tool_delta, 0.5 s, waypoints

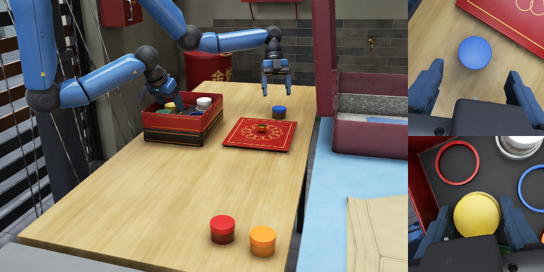R -127 435 1302, 26 85 45, 86 1 -52, 60. L 259 437 1424, 2 85 -52, -100 0 -4, 78. Base. Camera 526, -1 39 92, 100 4 0

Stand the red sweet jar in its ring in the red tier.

R513533403496500506518 L500500500 B500500500
